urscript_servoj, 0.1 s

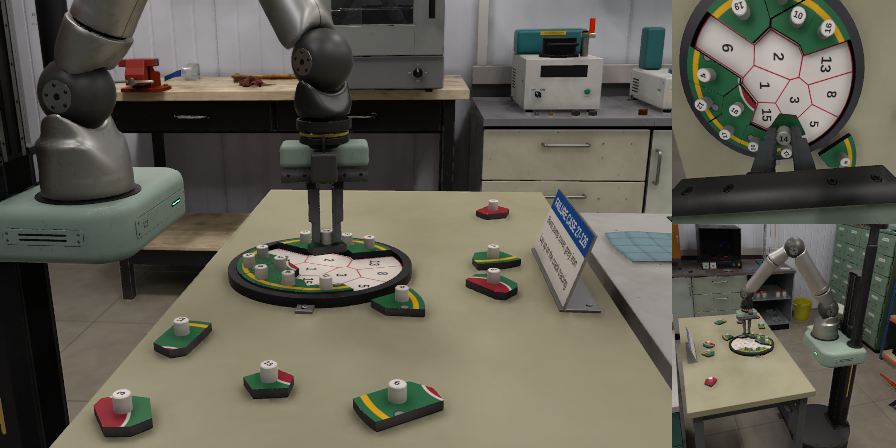R joints 6 28 -19 117 14 37 48, 456 -169 76, 0 0 -100, 99 13 0, 16. Torso joints 513. Base. Camera 599 -1070 354, -14 95 -28, 99 14 -2
servoj([0.1100, 0.4854, -0.3294, 2.0389, 0.2473, 0.6523, 0.8408])
rq_move(218)
set_torso([0.513])
set_base([0.000, 0.000, 0.0000])

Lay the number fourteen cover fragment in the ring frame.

servoj([0.1309, 0.5284, -0.3537, 2.0168, 0.2913, 0.6420, 0.9069])
rq_move(255)
